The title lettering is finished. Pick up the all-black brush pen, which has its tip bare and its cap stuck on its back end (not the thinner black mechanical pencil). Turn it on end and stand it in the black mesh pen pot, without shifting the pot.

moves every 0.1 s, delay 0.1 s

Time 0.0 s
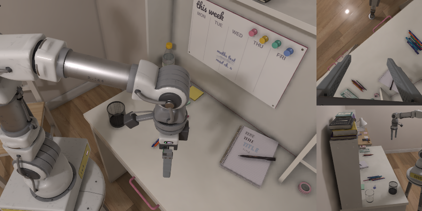C548 R507643331500600500506500600080e423571341

hold
R504503503500500499500
R511508507500500498500
R519515512500500497500
R525520515500501496500
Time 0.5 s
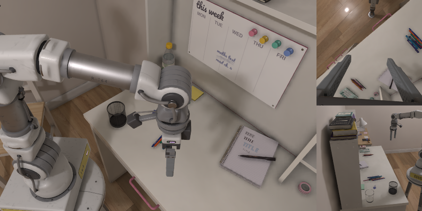C548 R510645333502600500506500600080e424571341

R530524519499501494500
R535527522499501493500
R538529523499500493500
R540530524500500492490
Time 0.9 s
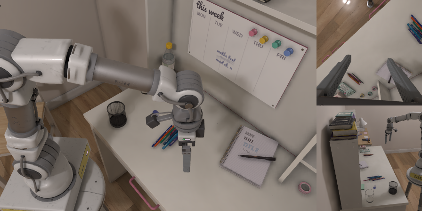C548 R523656341510600498507501600080e432573341

R539529524500501492500
R539529524500501492488
R539531524499501492500
R539530524499501492493
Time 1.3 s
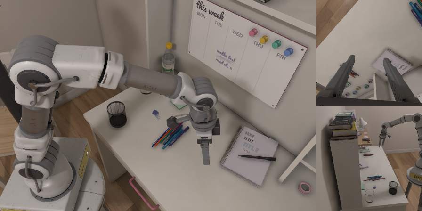C548 R540668351520598498508500600063e445576342

R539530524500501492500
R539530524500501492492
R539530524499501492500
R539529523499500493493
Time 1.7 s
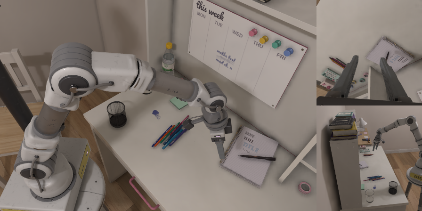C548 R556681361530595497509501600048e459583346

R539529523499500493500
R539529523500501492495
R538530524500501492500
R537532522499501492500
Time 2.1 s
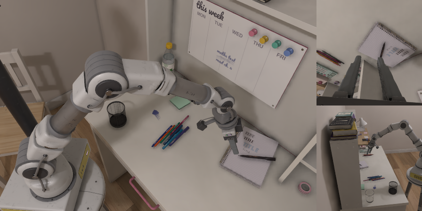C548 R572694371539592496510500599036e473593354

R535534522499501492500
R532536520499500492500
R528536516500500494500
R523534513500500496500
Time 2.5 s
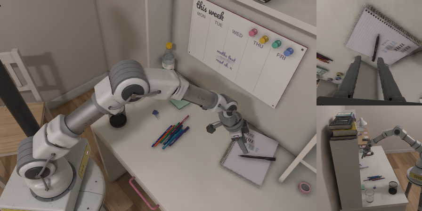C548 R586708380548587494511500599036e483607364

R518531510
R513527508
R510523506
R508519504
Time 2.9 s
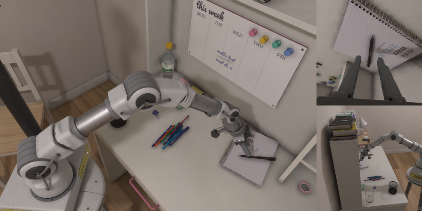C548 R593721384550586494511500599036e490620369

R505512503
R502505501
hold
hold
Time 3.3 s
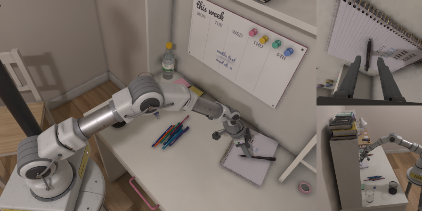C548 R595725385551586494511500599036e492625370

R500501500
R502508499
R504515497500499500500
R504518497
R502516499500499500496
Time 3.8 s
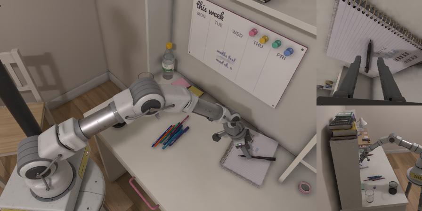C548 R595728385551586495511500599036e493628370

R500511501
R500505500
R500501500
R500501500
